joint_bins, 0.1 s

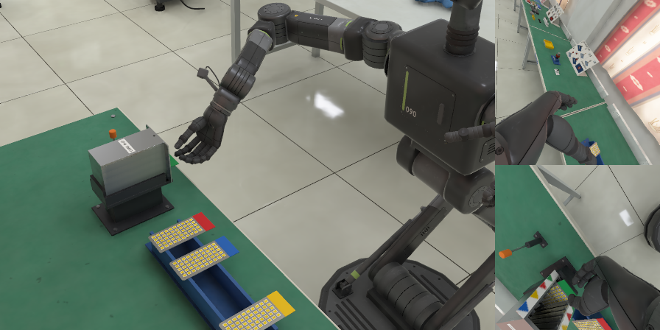R joints 82 69 -85 112 -128 53 33, 575 -319 118, 95 26 -19, -14 -23 -96, 20, tips 15 29 124, 21 65 125, 4 64 125, -12 64 121, -28 67 109. L joints 30 106 29 144 -96 92 -17, 353 326 413, 87 -31 -39, -21 -94 28, 96, tips 15 12 123, 21 -106 124, 4 -106 125, -13 -107 122, -28 -104 102. Torso joints 235. Base. Camera 1014 759 963, -40 -68 -61, -86 51 0

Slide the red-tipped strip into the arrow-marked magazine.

130 122 129 120 133 132 123 53 128 128 128 128 128 128 128 128 128 128 128 128 128 128 128 128 128 128 128 128 128 128 255 128 128 128 128 128 128 128 128 128 128 128 128 128 128 128 128 128 128 128
